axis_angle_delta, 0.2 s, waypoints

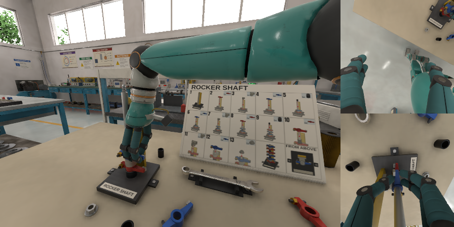R 502 121 87, -1 14 -99, -97 25 5, 10, tips 0 -14 145, 12 12 146, -12 14 147. L 271 381 344, 0 1 -100, 16 -99 -1, 126, tips 0 75 145, 12 -74 147, -12 -74 147. Base. Head 5 15. Camera 201 8 283, 96 8 -26, 9 -100 0

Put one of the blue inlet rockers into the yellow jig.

right position: 0.0 0.0 0.0; rotation: -0.86 0.42 0.27 0.1; gripper: 1.6; thumb: 0.0 -0.3 0.0; index: 0.0 0.4 0.0; middle: 0.0 0.4 0.0
left position: 0.0 0.0 0.0
base: 0.0 0.0 0.0
